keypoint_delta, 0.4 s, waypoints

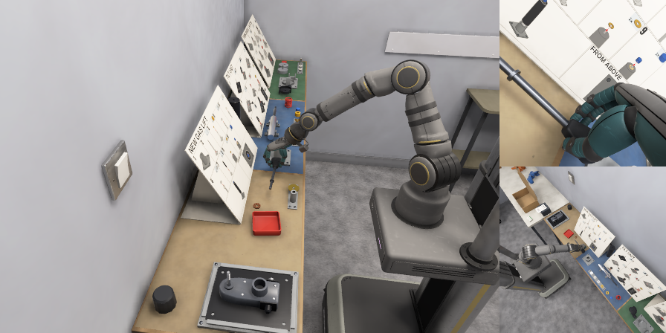R 98 755 1008, 0 100 0, -97 0 22, 19, tips 13 22 105, 21 52 105, 6 57 105. Base. Camera 807, 1 61 80, 100 -1 0

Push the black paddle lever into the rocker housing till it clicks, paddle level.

R469460353485500504514500497t502518495i498492497m499491497
